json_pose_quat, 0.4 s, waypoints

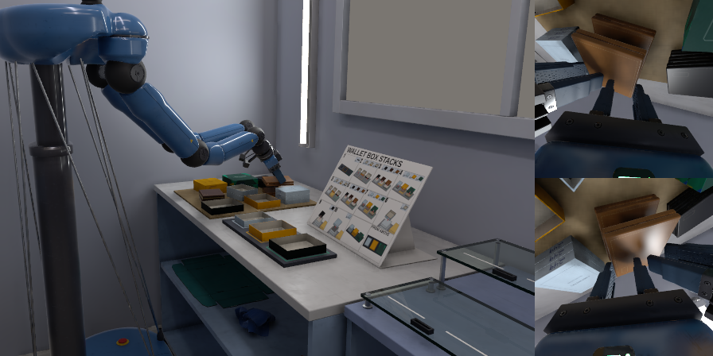R 728 71 86, 58 16 -80, 14 95 29, 34. L 746 140 92, 42 -43 -80, 36 89 -28, 35. Base. Camera -195 -1681 513, 43 88 -21, 90 -44 1
{"right": {"position": [0.728, 0.071, 0.086], "rotation": [0.296, 0.112, 0.941, 0.119], "gripper": 0.034}, "left": {"position": [0.746, 0.140, 0.092], "rotation": [0.255, 0.143, 0.937, -0.189], "gripper": 0.035}, "base": [0.000, 0.000, 0.000]}

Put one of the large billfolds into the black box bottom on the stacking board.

{"right": {"position": [0.699, 0.054, 0.123], "rotation": [0.290, 0.115, 0.939, 0.144], "gripper": 0.033}, "left": {"position": [0.715, 0.114, 0.128], "rotation": [0.244, 0.147, 0.941, -0.182], "gripper": 0.033}}
